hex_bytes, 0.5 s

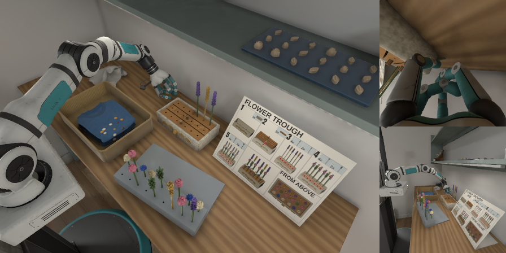R -79 791 899, 56 79 -25, 60 -17 78, 18, tips 0 -19 143, -10 3 116, 9 13 146, -9 13 146, 21 7 90. Base. Camera 847, 1 76 65, 100 -2 0

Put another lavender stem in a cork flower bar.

81C8219CF800800800E14800800800800800800800800800800800800800800800800800800
